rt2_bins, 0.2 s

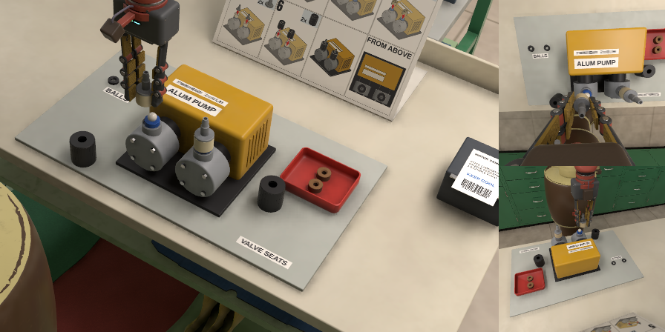R 482 -39 988, 0 1 -100, 5 -100 -1, 30. Camera -322 -680 1880, 61 33 -72, 55 -83 9

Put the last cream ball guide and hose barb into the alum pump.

0 128 121 120 128 128 128 213
